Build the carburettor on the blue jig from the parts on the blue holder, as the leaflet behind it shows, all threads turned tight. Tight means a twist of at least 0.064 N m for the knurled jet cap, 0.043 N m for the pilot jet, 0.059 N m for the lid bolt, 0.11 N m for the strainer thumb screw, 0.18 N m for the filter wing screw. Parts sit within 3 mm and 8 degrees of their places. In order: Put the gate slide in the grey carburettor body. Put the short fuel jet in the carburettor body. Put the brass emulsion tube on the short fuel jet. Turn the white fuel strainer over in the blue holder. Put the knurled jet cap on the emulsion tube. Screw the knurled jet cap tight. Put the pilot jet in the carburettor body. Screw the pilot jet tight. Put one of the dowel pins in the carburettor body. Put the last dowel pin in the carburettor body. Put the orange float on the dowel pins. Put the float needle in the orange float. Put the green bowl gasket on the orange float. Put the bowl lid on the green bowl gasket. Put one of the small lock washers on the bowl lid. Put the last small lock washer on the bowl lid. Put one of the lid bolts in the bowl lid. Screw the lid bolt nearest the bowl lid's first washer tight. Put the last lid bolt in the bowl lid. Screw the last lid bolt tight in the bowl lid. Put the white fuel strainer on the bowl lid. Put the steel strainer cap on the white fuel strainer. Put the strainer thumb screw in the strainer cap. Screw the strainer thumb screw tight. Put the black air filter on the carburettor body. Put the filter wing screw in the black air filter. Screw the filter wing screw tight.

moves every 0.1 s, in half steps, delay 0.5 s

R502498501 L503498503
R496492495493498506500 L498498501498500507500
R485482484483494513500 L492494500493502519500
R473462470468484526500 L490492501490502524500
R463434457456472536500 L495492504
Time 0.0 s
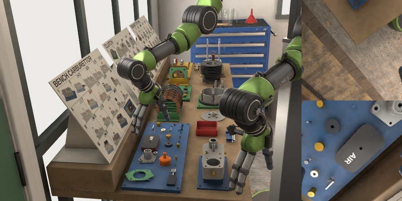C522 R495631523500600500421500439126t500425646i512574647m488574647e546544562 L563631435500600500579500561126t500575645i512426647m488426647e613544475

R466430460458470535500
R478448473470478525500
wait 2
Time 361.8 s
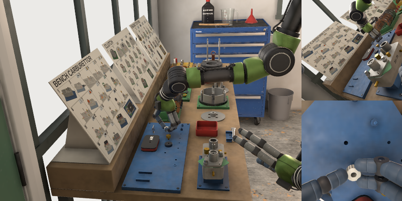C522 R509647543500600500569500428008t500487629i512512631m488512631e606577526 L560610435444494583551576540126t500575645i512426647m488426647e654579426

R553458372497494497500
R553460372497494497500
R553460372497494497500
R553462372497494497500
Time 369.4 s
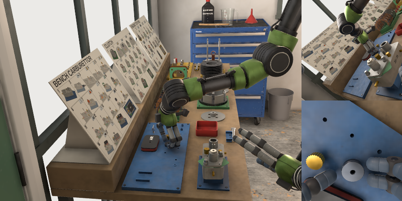C522 R509650518500600500543500410035t500473629i512526631m488526631e599574518 L560610435444494583551576540126t500575645i512426647m488426647e654579426

Rt500504501i500494500m500494500
Rt500505500i500494499m500494499
Rt500505500i500494500m500494500
Rt500505500i500495500m500495500
Rt500501500i500499500m500499500
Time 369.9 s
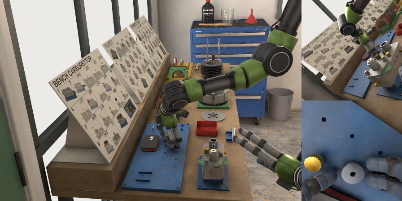C522 R509651518500600500543500410030t500476629i512523631m488523631e599574518 L560610435444494583551576540126t500575645i512426647m488426647e654579426

Rt500502498i500498498m500498498
Rt500503498
R502496501t500504498i500497498m500497498
R502488501
R502480501
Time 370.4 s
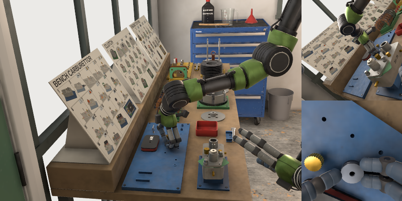C522 R509651518500600500543500410021t500479630i512518632m488518632e599574518 L560610435444494583551576540126t500575645i512426647m488426647e654579426

R502474499
R502478499
R502486499
hold
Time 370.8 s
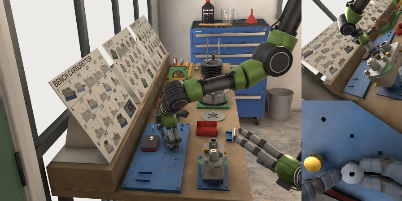C522 R509651518500600500543500410021t500480629i512518631m488518631e599574518 L560610435444494583551576540126t500575645i512426647m488426647e654579426

hold
hold
R511484482502498499500
R522470460502496499500
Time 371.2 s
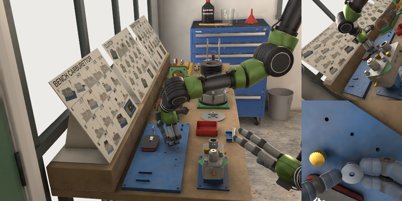C522 R509648518500600500543500410021t500480629i512518631m488518631e600574518 L560610435444494583551576540126t500575645i512426647m488426647e654579426

R538454431500490500500
R551444408500484500500
R558438392500478500500
R562436384500476500500
R564436382500476500500
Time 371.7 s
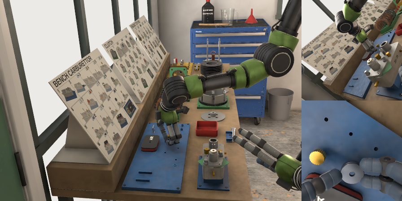C522 R510647517500600500544500410021t500480629i512518631m488518631e600574518 L560610435444494583551576540126t500575645i512426647m488426647e654579426

R563436380498474499500
R565438379498476499500
R565440379498476499500
R564442377499478498500
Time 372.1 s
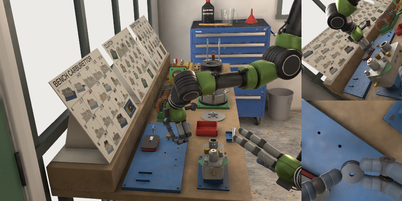C522 R518637500500600501553501415021t500480629i512518631m488518631e609577515 L560610435444494583551576540126t500575645i512426647m488426647e654579426

R564446382499480498500
R555456397499484498500
R544470421
R527484450
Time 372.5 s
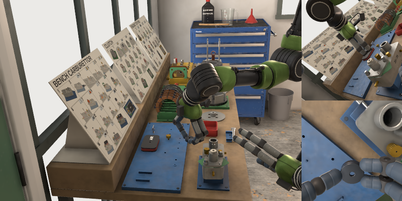C522 R527629484499600500562501422021t500480629i512518631m488518631e613578513 L560610435444494583551576540126t500575645i512426647m488426647e654579426

R516492475
hold
R504498499
hold
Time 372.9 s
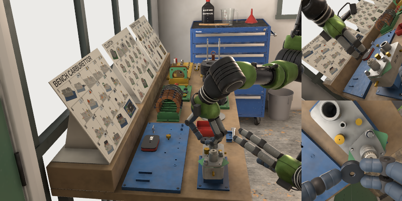C522 R536621466500600500570500429021t500480629i512518631m488518631e614578508 L560610435444494583551576540126t500575645i512426647m488426647e654579426

hold
R506508507
R509518510
R515528515
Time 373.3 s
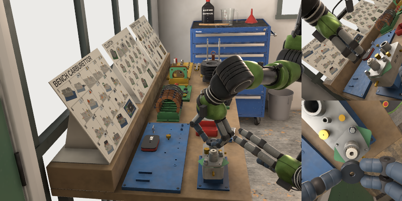C522 R538619461500600500571500429021t500480629i512518631m488518631e614577506 L560610435444494583551576540126t500575645i512426647m488426647e654579426

R515530515498500501500
R512528511
R508522506
R505518503
R502514501
R502512501
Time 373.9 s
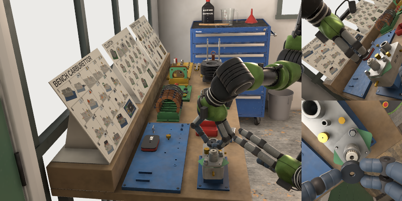C522 R539622462501600500571500429021t500480629i512518631m488518631e615577507 L560610435444494583551576540126t500575645i512426647m488426647e654579426

R502508501
hold
R502502501
hold
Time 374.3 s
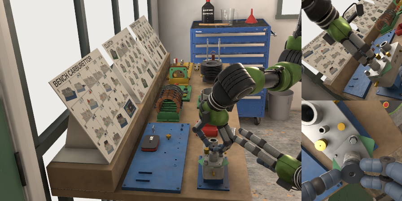C522 R541626464500600499571499429021t500480629i512518631m488518631e617578509 L560610435444494583551576540126t500575645i512426647m488426647e654579426

hold
hold
Rt500502500
Rt500501500i500499500m500499500
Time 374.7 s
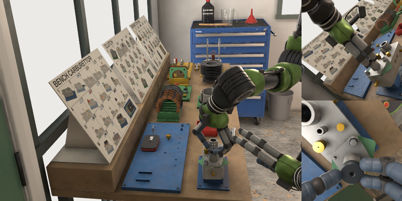C522 R541627464500600499571499429021t500480629i512518631m488518631e617578509 L560610435444494583551576540126t500575645i512426647m488426647e654579426

Rt500499500i500501500m500501500
Rt500498499i500502500m500502500
Rt500497500i500504500m500504500
Rt500496500i500505500m500505500
Ri500506500m500506500
